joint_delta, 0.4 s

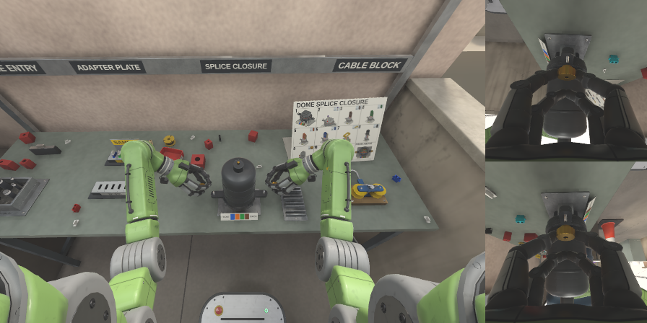R joints 12 -4 50 59 101 -140 -125, 509 -108 951, -1 71 -70, -100 -2 -1, 19, tips 19 -18 145, 18 18 146, -18 5 145, -18 -4 145. L joints 15 -6 53 57 102 -143 -124, 504 140 948, 0 -69 -73, 100 2 -1, 20, tips 18 19 145, 18 -17 146, -18 -5 145, -18 5 145. Torso joints 760. Base. Head 0 52. Camera 109 0 1600, 61 0 -79, 0 -100 0

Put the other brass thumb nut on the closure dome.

R470501461521451562464485t499523489i501465481m500469479r500531479 L470503458524451561466486t500476489i500535481m500532478r500468479 B500500500
